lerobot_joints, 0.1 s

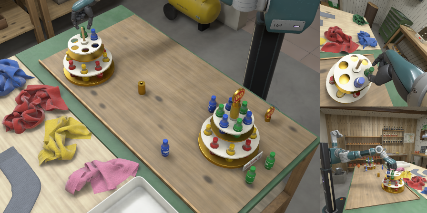R joints 91 118 -78 66 -107 63 -145, 157 -845 211, 20 -1 -98, 14 -99 4, 18, tips 15 24 124, 15 70 125, 6 44 72, -10 39 63, -22 41 56. Torso joints 614. Base. Camera 1482 -382 1193, -67 -7 -74, -10 100 0
{"j1.pos": 91.1, "j2.pos": 118.2, "j3.pos": -77.9, "j4.pos": 66.1, "j5.pos": -107.3, "j6.pos": 62.5, "j7.pos": -145.4, "grip.pos": 18, "thumb_x.pos": 14.7, "thumb_y.pos": 24.1, "thumb_z.pos": 124.1, "index_x.pos": 15.4, "index_y.pos": 69.9, "index_z.pos": 125.1, "middle_x.pos": 6.1, "middle_y.pos": 43.6, "middle_z.pos": 71.8, "ring_x.pos": -9.9, "ring_y.pos": 39.0, "ring_z.pos": 62.9, "little_x.pos": -21.9, "little_y.pos": 40.7, "little_z.pos": 56.0, "t1.pos": 614.3, "forward.pos": 0.0, "left.pos": 0.0, "turn_left.pos": 0.0}

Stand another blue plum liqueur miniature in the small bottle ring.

{"j1.pos": 89.0, "j2.pos": 117.5, "j3.pos": -73.6, "j4.pos": 65.9, "j5.pos": -107.6, "j6.pos": 65.2, "j7.pos": -145.4, "grip.pos": 19, "thumb_x.pos": 14.9, "thumb_y.pos": 24.2, "thumb_z.pos": 124.1, "index_x.pos": 15.3, "index_y.pos": 69.6, "index_z.pos": 125.1, "middle_x.pos": 6.1, "middle_y.pos": 43.7, "middle_z.pos": 73.7, "ring_x.pos": -9.8, "ring_y.pos": 39.4, "ring_z.pos": 64.1, "little_x.pos": -21.9, "little_y.pos": 40.8, "little_z.pos": 56.7, "t1.pos": 614.4, "forward.pos": 0.0, "left.pos": -0.1, "turn_left.pos": 0.0}
